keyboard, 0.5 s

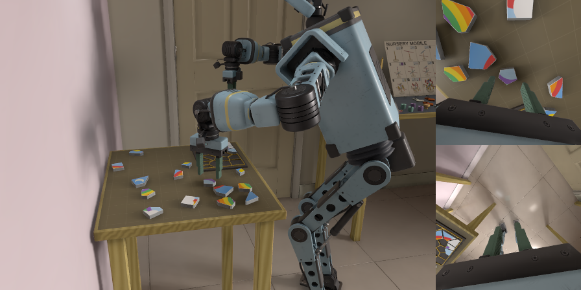R 61 391 1664, 0 100 -1, 39 1 92, 27. L -30 503 1084, 0 100 1, -88 0 47, 55. Base. Camera 542, 0 35 94, 100 1 0

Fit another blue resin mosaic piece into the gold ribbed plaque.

L> a2 f3 s6 e1
